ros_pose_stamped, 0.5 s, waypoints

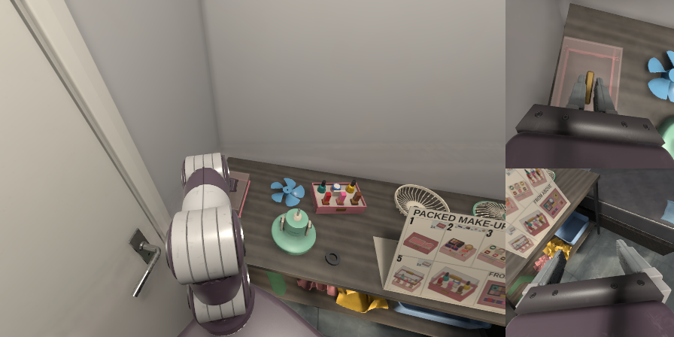R 211 -424 262, 71 -27 -64, -35 -94 0, 94. L 388 525 88, 53 31 -79, 49 -87 -1, 19. Base. Head 42 46. Camera 1 54 808, 52 46 -72, 66 -75 0
right_pose: {position: {x: 0.2110, y: -0.4244, z: 0.2624}, orientation: {x: 0.892, y: -0.161, z: 0.414, w: 0.077}}
right_gripper: {position: 0.0940}
left_pose: {position: {x: 0.3876, y: 0.5251, z: 0.0875}, orientation: {x: -0.914, y: -0.239, z: -0.315, w: 0.088}}
left_gripper: {position: 0.0194}
base: {forward: 0.0000, left: 0.0000, turn_left: 0.000}
head: {pan: 0.726, tilt: 0.803}

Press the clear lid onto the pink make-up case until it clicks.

right_pose: {position: {x: 0.2108, y: -0.4247, z: 0.2624}, orientation: {x: 0.892, y: -0.161, z: 0.416, w: 0.077}}
left_pose: {position: {x: 0.3877, y: 0.5259, z: 0.0966}, orientation: {x: -0.915, y: -0.239, z: -0.314, w: 0.087}}
left_gripper: {position: 0.0000}
base: {forward: -0.0002, left: 0.0003, turn_left: 0.000}
head: {pan: 0.713, tilt: 0.804}
